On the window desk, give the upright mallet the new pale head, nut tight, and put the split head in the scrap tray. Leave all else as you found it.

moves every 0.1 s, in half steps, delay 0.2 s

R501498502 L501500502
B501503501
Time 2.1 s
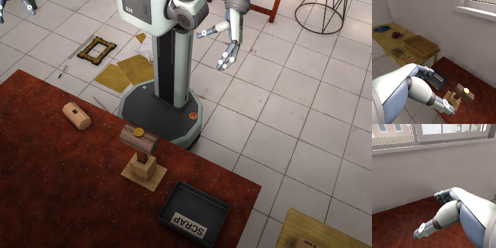C556 R375670463530557424407501463081t513490603i518589604m503590605r489590602e363649571 L523648407427564476447469579080t513510603i518411604m503411605r489410602e504614489

B502511502
B504522504
B506533507
L514504492 B508543510
B510551511
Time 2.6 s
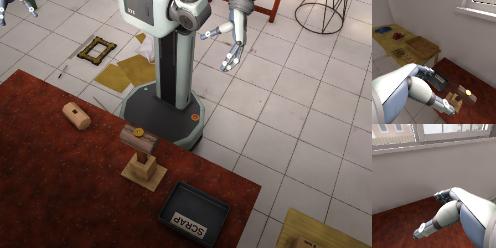C556 R378670459531557424407501463081t513490603i518589604m503590605r489590602e366649567 L527647404428564475446469579080t513510603i518411604m503411605r489410602e508614486

B511558512
B512563513
B512567514
R505498502 B512568514
B512568514
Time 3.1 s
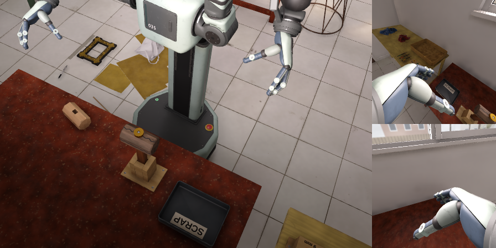C556 R404670433534557425409501459081t513490603i518589604m503590605r489590602e385649543 L555648385428564472443469576080t513510603i518411604m503411605r489410602e530614467

B512565514
B512561513
B511555512
B509547510
B507538508
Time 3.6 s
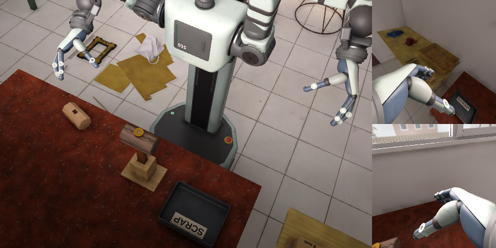C556 R436670405538557427411501454081t513490603i518589604m503590605r489590602e411649514 L589648364430564469439469573080t513510603i518411604m503411605r489410602e559614446

B505528506
B503518504
hold
hold
hold
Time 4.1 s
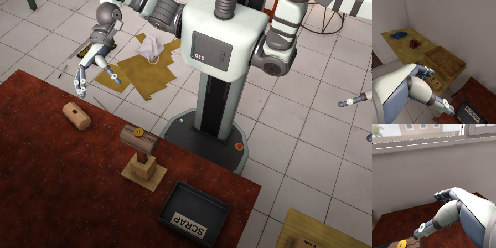C556 R451670393540557428412501452081t513490603i518589604m503590605r489590602e425649499 L605648355430564467438469572080t513510603i518411604m503411605r489410602e575614435

hold
hold
hold
hold
hold
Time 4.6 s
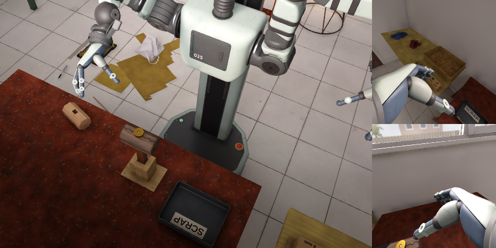C556 R450670393540557428412501452081t513490603i518589604m503590605r489590602e425649499 L604648356431564467438469572080t513510603i518411604m503411605r489410602e575614435

L499498504
hold
hold
Lm500501500
Li498500500m500516499r500509501
Li496500500m500537488r500536496
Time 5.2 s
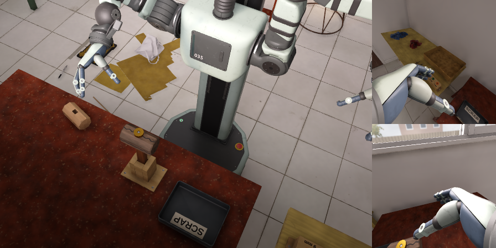C556 R450670393540557428412501452081t513490603i518589604m503590605r489590602e425649499 L604648356431564467438469572080t513510603i518411604m503411605r489410602e575614435

Li496500500m501546468r502553473
Li497500500m502534463r502543457
Lr502519463
hold
Lm500501494r500501494
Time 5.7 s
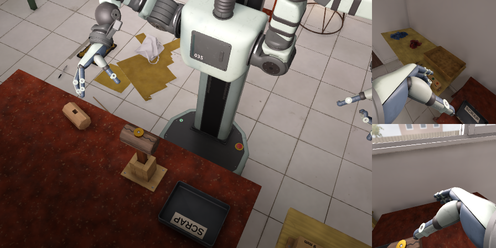C556 R450670393540557428412501452081t513490603i518589604m503590605r489590602e425649499 L604648356431564467438469572061t513510603i513411604m505462572r491466569e575614435

Lr500500496
R501508502501494502500t500503501i500497501m500496500r500496500 L487506504498506501500t500497501i500503501
R501524502501486502500t500507502i500496501m500498500r500495500 L461514508496516501500t500493501i500507501r500499498
R499542502503478503500t501528504i499485504m500492501 L432522510496526499500t500490501i500509501
R497552503503472503500t500501500i500498500m500498500r500499500 L414528511494532500500t500489500i500510500
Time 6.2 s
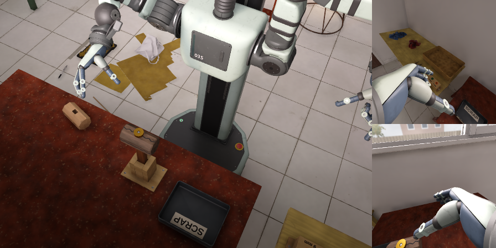C556 R450671393541558429414500450081t513491604i518587605m503588605r490587602e425649499 L602649356429564469440469574058t513509604i513413604m505463563r491467556e575614435

R496558501505468503500t500508501i500495501m500497500 L408532513492536500500t500489500i500510500
R496558501506466505500t501521499i500488501m500494500 L408534513492538500500t500490500i500506500
R499558502504466505500t500492498i500506498m500501499 L408534513492538500500t500495500i500506500e479504506
R501558502504466505500m500503500 L408534513492538500500i500502500e481504508
R501558502504468505500 L408534515492536500500t501486499i501515499m500500498r500500498e483504505
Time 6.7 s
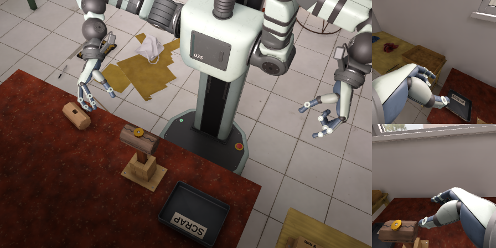C556 R449686394556562445430500429049t513514607i517570608m503581606r490585602e419661503 L579657359423563488465475590034t513493605i513427605m505463563r491466556e568615436

R500556500504468505500 L408532513494536500500t499500500i500502500m500500499r501500500e484504501
R500550500503472503500 L407532511494536500500t500495500i500505500e489502497
R500538500503478503500t500499500 L407534511492538500500t499505500i499495500m500500501r500500501e494502495
R502522501501488502500 L408534513492538500500t500503500e498502492
L410534512492536500500e501502489
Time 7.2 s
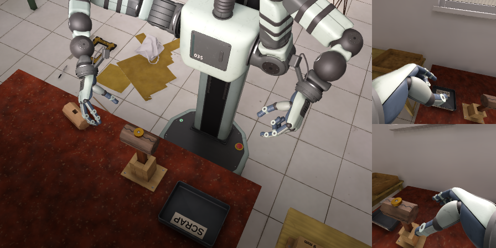C556 R449700394566566464452500412076t513494604i517581607m503585606r490585602e417669503 L553665363423563509497482598024t513487605i513436605m505463562r492466556e564616437

R503500503500498500500 L408532513492536500500e506500486
L408532513492536500500e510500478
R502498501 L405534511492536500500e510502470
L405534511492536500500e499508461
L406532513492536500500
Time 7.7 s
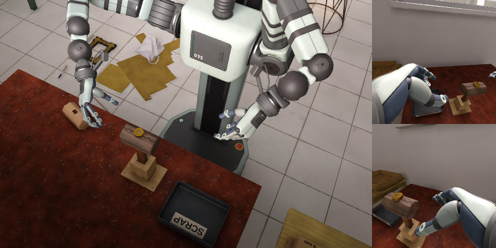C556 R449702395567566467456500410077t513494604i517581607m503585606r490585602e417670503 L528674367429564530530489595029t513490605i513432605m505463562r492466556e564616434

L404534514494536500500e479518450
L402534515494538500500e480522447
L406532513492538500500
L406532515492536500500
L406532515492536500500e467538445
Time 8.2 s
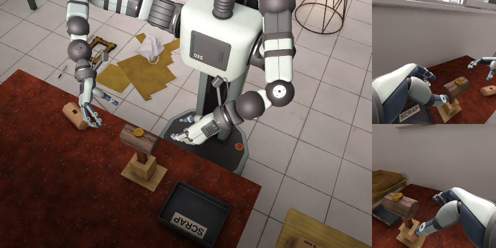C556 R449702395567566467456500410077t513494604i517581607m503585606r490585602e417670502 L502683371443567547560495580029t513490605i513432605m505463562r492466556e561620423

L417528514494532502500e478536448
L438520510494524502500
L464512506496514501500
L487504506498506501500
hold
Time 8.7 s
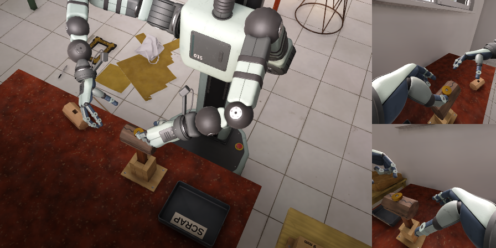C556 R449702394567566467456500410077t513494604i517581607m503585606r490585602e417670503 L482690373457571557580500561029t513490605i513432605m505463562r492466556e554629411

hold
hold
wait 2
R504498501 L506498498
R506498500
hold
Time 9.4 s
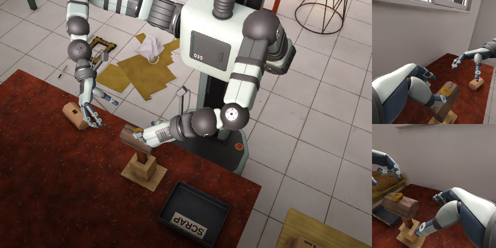C556 R449702394567566467456500410077t513494604i517581607m503585606r490585602e417670503 L481691374458571557580500560029t513490605i513432605m505463562r492466556e553630410

hold
hold
hold
L502500501e528496483
Le556494471
Le567496465
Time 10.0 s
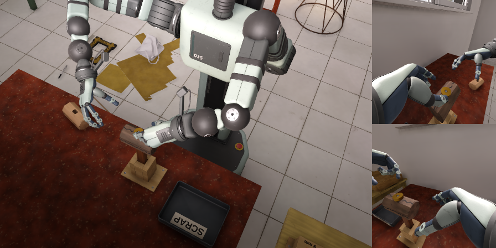C556 R449702394567566467456500410077t513494604i517581607m503585606r490585602e417670502 L481690374458571557580500560029t513490605i513432605m505463562r492466556e553630409

Le563502465
Le560508463
L502500501e558516462
Le556522463
Le551526462
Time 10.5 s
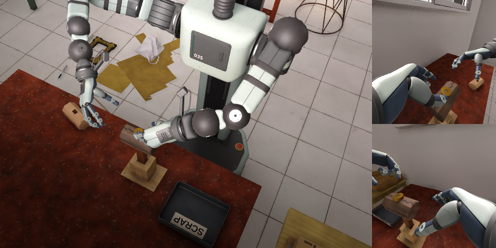C556 R449702394567566467456500410077t513494604i517581607m503585606r490585602e417670502 L481690374458571557580500559029t513490605i513432605m505463562r492466556e569629402

Le547532461
L502500499e540536461
Le537540462
Le531542464
L502500501e527546465
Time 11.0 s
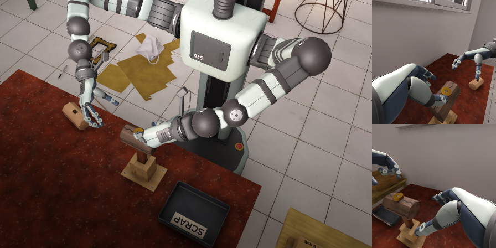C556 R449702394567566467456500410077t513494604i517581607m503585606r490585602e417670502 L481690374458570557581500559029t513490605i513432605m505463562r492466556e582636392

Le521550465
Le514546471
hold
hold
L501498504
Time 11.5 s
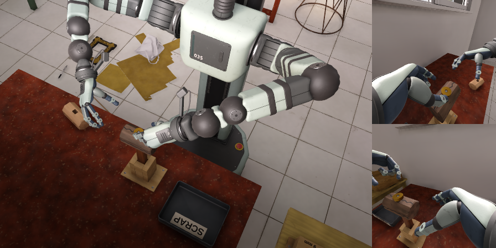C556 R449702394567566467456500410077t513494604i517581607m503585606r490585602e417670502 L481691373458571557581500559029t513490605i513432605m505463562r492466556e589648383

hold
hold
R523514485500502500500t500502500m500498500r500498500 L492518507t500499500
R545532468501504502500t500504501i500505499m500499500r500496500 L483536513500502500500
R561540459t500516502i500498500m500496500r500496500 L480548516
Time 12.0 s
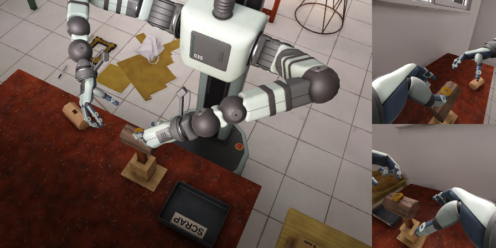C556 R449702394567566467456500410077t513494604i517581607m503585606r490585602e417670502 L481690374458571557580500559029t513490605i513432605m505463562r492466556e589648383

R565536458500504500500t500502500i500503499m500498500r500498500 L480546516500502500500e475524485
R561528465t500500499i500500499m500496500r500496500 L486536517
R551516474t500497498i501498498m500496499r500496500 L493524512
R530506489500500500500t500501499m500496499 L498512509
R512500498t500510501i500501500m500497500
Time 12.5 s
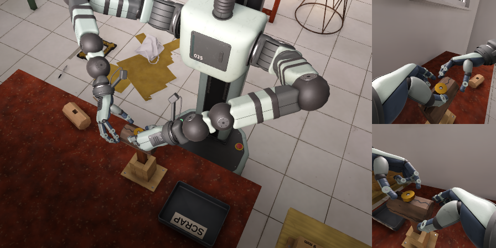C556 R463711384566567465453500412067t513501605i517579607m503581606r490581602e418666488 L476701377459571558581500558028t513489604i513432605m505463562r492466556e584653380

Rt501526498i500492501m500491500
Rt500501500i500499499m500498501r500498500
Rt500493499i500499498r500495500
Rt500510499i500502500m500496500r500497500
Rt502528495i499492501m500490499r500498500
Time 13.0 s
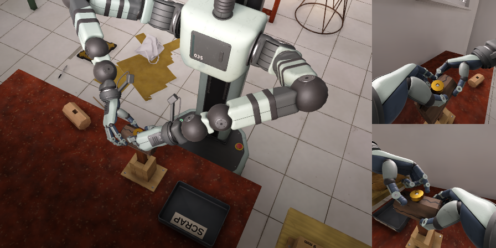C556 R467712383566566465453500412053t513510605i518575607m503575605r490577602e418665485 L475703378459571557581500558028t513489604i513432605m505463562r492466556e583653380

Rt503538490i499484501m500488498r500495500
Rt502533491m500487498r500493500
Rt502534490i500484499m500484497
hold
hold
hold
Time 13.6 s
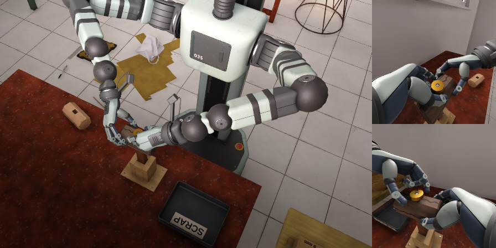C556 R467712383566566465453500412050t513511605i517574606m503574605r489574602e418665485 L476703378459571557581500558028t513489604i513432605m505463562r492466556e583653380

hold
hold
R500498500 L501498504
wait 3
L499500496t500497500i500504500
L498500492500502500500t500493500i500507500
Lt500490500i500510500
Lt500489500i500511500
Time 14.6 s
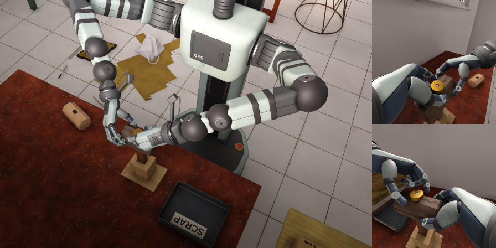C556 R467712383566566465454500411050t513511605i517574606m503574605r489574602e418665485 L475703378459571557581500558027t513488605i513433605m505463562r492466556e583653380

Lt500489500i501511500
Lt500493498i501505498m500500499r500500499
Lt502480493i503517493m500500497r500500497
Rt501535489m501486498r501494500 Lt504467485i505529485
L500498500t504465483i505530484m500500497
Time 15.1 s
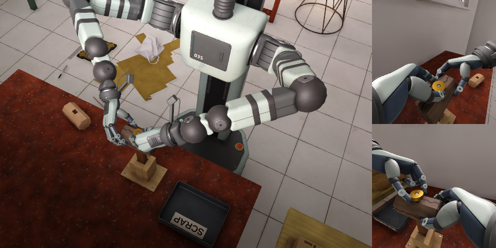C556 R466712383566566465453500411050t513511605i517574606m503574605r489574602e418665485 L475703377460571558582500557014t513480605i513444605m505464562r492466556e583653380

L500498500500498500500t504463482i506532483m500500497r500500498
L502496501500486500500r500500498
L505496503498474501500m500500497r500500498
L506498505499468502500r500500498
L506498505501466502500
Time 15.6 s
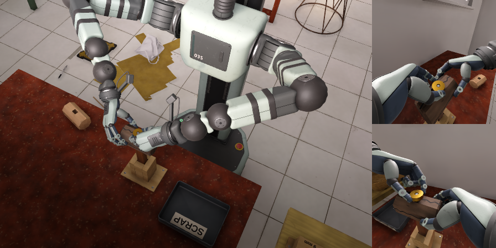C556 R466712383566566465453500412050t513511605i517574606m503574605r489574602e418665485 L475703377456571555578499562011t513478604i513445604m505463557r492466551e583653380

R501498502 L507498504500464500500t505464483m500500498r500500498
L506498505500464500500
L506498507500462500500
L506498507500462500500i507533483m500499499r500499499
L506498507500462500500
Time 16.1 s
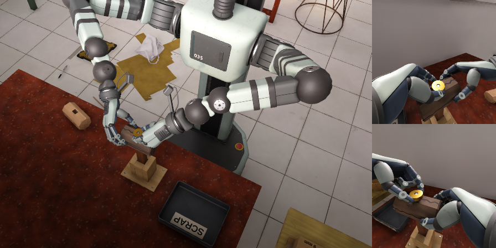C556 R466712383566566465453500412050t513511605i517574606m503574605r489574602e418665485 L475703378441570539555500584011t513478604i513445604m505463554r492466549e584648382

L504498507500462500500
L504498507499460498500
L504498507499460498500m500500499r500499499
L504498507500462500500
L504498505500464500500
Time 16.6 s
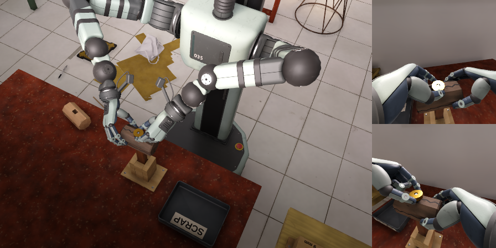C556 R466712383566566465453500411050t513511605i518574606m503574605r489574602e418665485 L476703378431571516522500598011t513478604i512444605m505462553r492465548e576640389

L503498503500476500500
hold
hold
hold
Lt502481494i503519494
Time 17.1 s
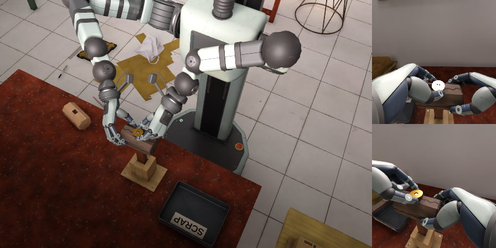C556 R466712383566566465453500411050t512511605i518574606m503574605r489574602e418665485 L476703378430571501501500600011t513478604i512444605m505462552r492464547e564635397

Lt499500500i500501500
Lt500501500i500499500
hold
Lt501500500
Lt500501500i500500499
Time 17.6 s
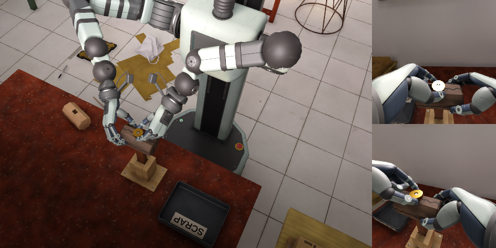C556 R466712383566566465453500412050t513511605i518574606m503574605r489574602e418665485 L476703378430571501502500600015t512480604i512442605m505462552r492464547e564635397

Lt500503500i500498500
Lt500503499
L502498501499504496500t500505499i500495500m500501502r500501502
L501496502495514485500t500507500i500492500m500500505r500501504e510504493
L500494500493522477500t500507501i500491501m500500506r500501504
L500496500493524475500i500495501m500500505r500501505
L500496500493524475500m500500505r500501504
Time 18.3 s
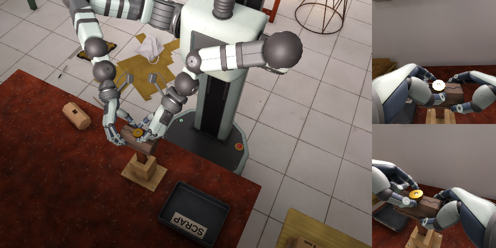C556 R466712383566566465453500412050t513511605i517574606m503574605r489574602e418665485 L476703378433574503506501600023t512485604i512436605m505463555r492465549e565635396

L500496500493524475500r500501503
L498496501493524475500r500500502
L498496501493524475500m500500501
L498496501493524475500
L500496500493524475500
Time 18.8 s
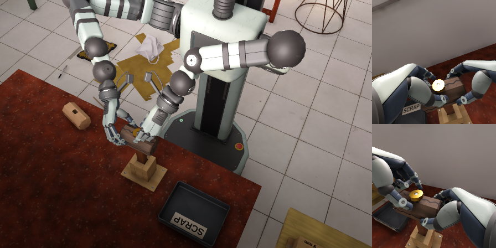C556 R466712383566566465453500412050t513511605i517574606m503574605r489574602e418665485 L476703378453588510528504596030t512490605i512431606m505463562r492466555e566634397

L501498502493524475500
L499498502493524475500
L499498502494518481500
L501498502497510490500
hold
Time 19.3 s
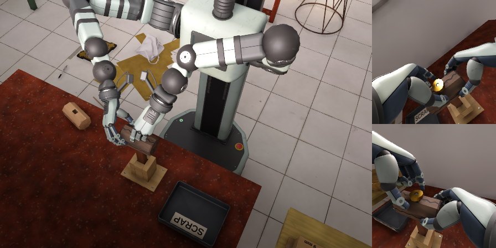C556 R466712383566566465453500412050t513511605i517574606m503574605r489574602e418665485 L475702379477597512549501587030t512490605i512431606m505463562r492466555e563632400

hold
hold
L519500509498498501500
L535500519
L538498522
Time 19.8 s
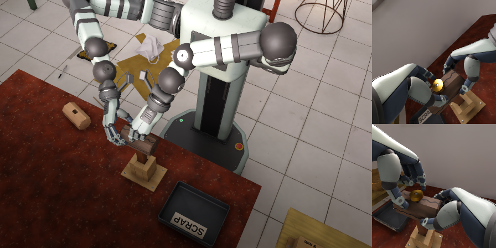C556 R466712383566566465453500412050t513511605i517574606m503574605r489574602e418665485 L475702379482598512553500585030t512490605i512431606m505463562r492466555e561632401

L531498520
L519500523i501504500
L508500527i501506500
L496498530i501508500
L486500529i502508500
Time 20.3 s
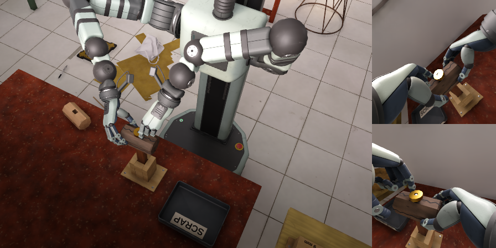C556 R466712383566567466454500411050t511511604i518573606m504574605r489574602e418666485 L483702383482598510552501586033t512490605i511426605m505463562r492466555e567629402

R502498499 L476500524i503507500
L466500518i503505500
L469500501i503500500
L475500487i502496500
L486500475i501493500
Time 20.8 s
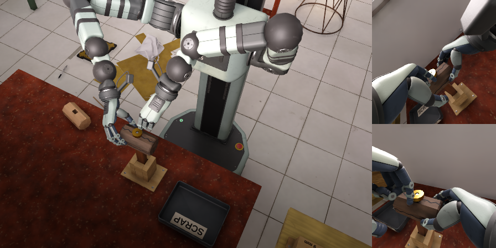C556 R466712383566567465453500412050t512511604i517574606m503574605r489574602e418666485 L479702388482598510552501586027t512490605i513439605m505463562r492466555e563629405

L495500470i499490501
L507500469i499488501
L516500470i499488501
L527500477i498492500
L532500488e523502485
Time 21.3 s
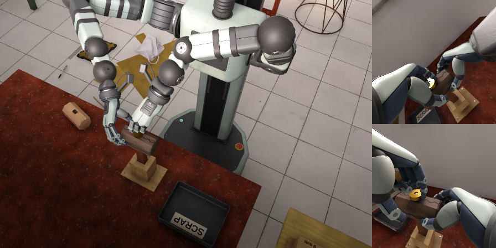C556 R467712383566566465453500412050t513511605i518574606m503574605r489574602e418665484 L475702384482598511553500585028t512490605i515434605m505463562r492466555e561630404

L530498504i498501500e522500489
L527498515i497503500
L518498524i498504500
L509498529i499506500
L498498530i501506500
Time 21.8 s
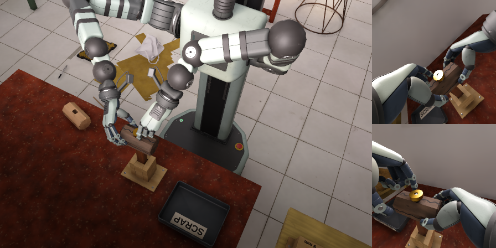C556 R466712383566566465453500411050t512511605i518574606m503574605r489574602e418665485 L482702382482598511552500585033t512490605i512425605m505463562r492466555e567630401

L487498527i502506500
L477500521i502506500
L467500514i502503500
L468500499
L473500485i501495500
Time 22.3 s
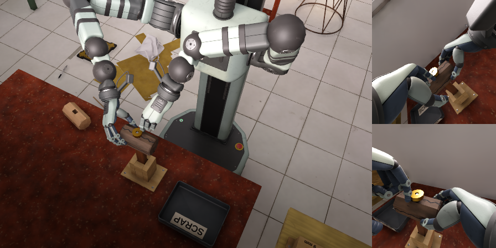C556 R466712383566567465453500412050t512511604i517574606m503574605r489574602e418665485 L481702388482598510551501586028t512490605i511435605m505463562r492466555e565628404

L484502474i501493501
L497502468i500491501
L509502466i499489501
L518500470i498490500
L527498479
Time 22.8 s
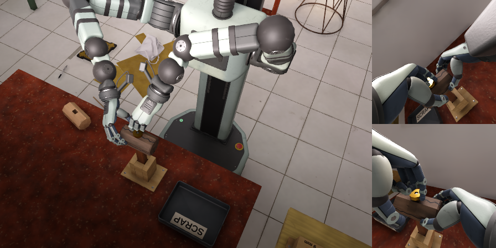C556 R466712383566566465453500412050t512511605i517574606m503574605r489574602e418665484 L475702385482598511553500585027t512490605i515437605m505463562r492466555e560630404

L533498490i498498499
L530498504i499501500
L527498515i499503500
L519498523i499504500
Rt503535489m500486498r501494499 L510498528i500506500
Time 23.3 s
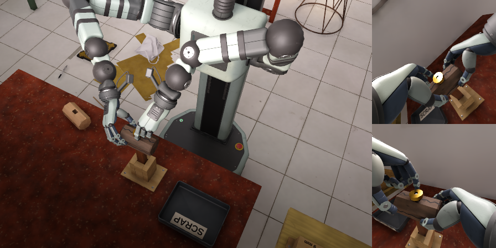C556 R466712383566566465453500412050t512511605i518574606m503574605r489574602e418665485 L480702381482598511552500585033t512490605i512426605m505463562r492466555e566630402

L498498528i501506500
L487500527
L477500521i502505501
L467500516i502503501
L466500500i502499501
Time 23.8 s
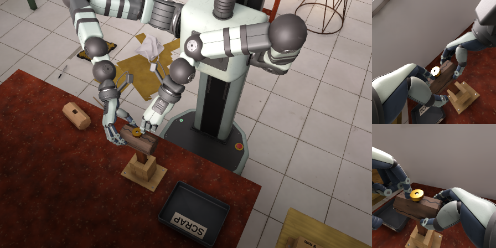C556 R466712383566567465453500412050t512511604i517574606m503574605r489574602e418665485 L483702387482598510551501586030t512490605i511431605m505463562r492466555e566628404

L473500485i502496501
L486500473i501493500
L497500468i500491500
L509500466i499490500
L516500470i499490500
